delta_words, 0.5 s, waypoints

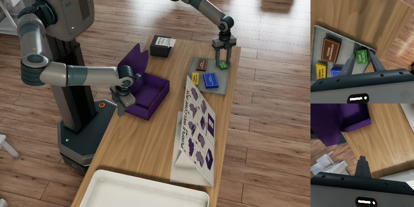R -210 1173 1031, -18 98 10, 59 19 -79, 0. L 342 1323 1535, 3 100 -8, 96 0 30, 55. Base. Camera 1345, -3 73 68, 100 4 0

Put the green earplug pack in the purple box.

R right 0 open 1 L right 0 tipaway 0 close 40 B500500500
